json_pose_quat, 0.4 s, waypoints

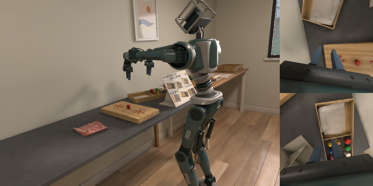R 585 -75 1073, 16 0 -99, 93 -33 15, 30. L 637 148 1067, 23 -16 -96, -91 32 -27, 29. Base. Camera -582 1255 1336, 68 -69 -25, -72 -69 -8
{"right": {"position": [0.585, -0.075, 1.073], "rotation": [0.045, 0.813, 0.577, 0.066], "gripper": 0.030}, "left": {"position": [0.637, 0.148, 1.067], "rotation": [0.050, -0.566, 0.812, -0.132], "gripper": 0.029}, "base": [0.000, 0.000, 0.000]}

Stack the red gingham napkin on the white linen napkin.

{"base": [-0.001, 0.028, 0.000]}
